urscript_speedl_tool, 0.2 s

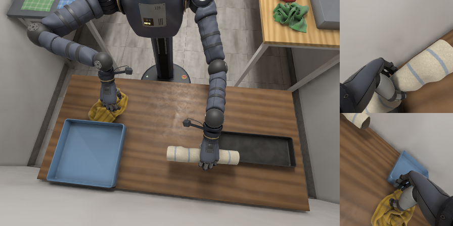R -279 736 308, 1 100 5, -10 5 -99, 36, tips 15 21 125, 21 72 125, 4 73 125, -12 73 122, -27 75 109. L 119 752 36, -2 98 -20, 10 20 97, 51, tips 18 -3 124, 21 -70 126, 4 -69 125, -13 -68 122, -28 -65 109. Base. Camera 877, -3 95 32, 100 3 0

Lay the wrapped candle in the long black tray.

speedl(in_tool([0.000, 0.000, 0.000, 0.00, 0.00, 0.00]), a=5) # right
rq_move(159) # right
set_thumb([0.000, 0.000, 0.000]) # right
set_index([0.000, 0.000, 0.000]) # right
set_middle([0.000, 0.000, 0.000]) # right
set_ring([0.000, 0.000, 0.000]) # right
set_little([0.000, 0.000, 0.000]) # right
speedl(in_tool([-0.225, 0.065, -0.019, -0.06, -0.01, 0.00]), a=5) # left
rq_move(157) # left
set_thumb([0.000, 0.000, 0.000]) # left
set_index([0.000, 0.000, 0.000]) # left
set_middle([0.000, 0.000, 0.000]) # left
set_ring([0.000, 0.000, 0.000]) # left
set_little([0.000, 0.000, 0.000]) # left
set_base([0.000, 0.000, 0.00])
